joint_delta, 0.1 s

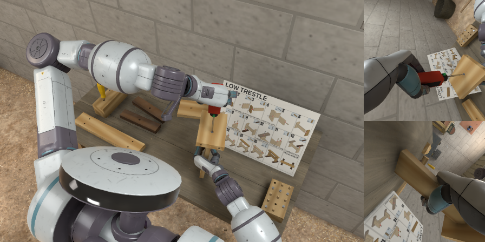R joints 50 40 -49 129 17 -19 -65, 635 44 127, 96 29 -2, -29 96 -2, 0, tips 23 58 146, 29 68 152, 6 53 151. L joints 148 44 -86 132 71 -68 10, 602 13 459, 68 22 -70, -29 96 1, 35, tips 19 -30 153, 25 -85 154, 5 -85 154. Torso joints 409. Base. Camera -73 -300 1222, 53 36 -77, 51 -86 -4

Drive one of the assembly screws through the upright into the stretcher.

R506508492496505517496500t505527485i500474487m501491494 L503493499505481480536485t503453481i504537485m501520492 B500500500
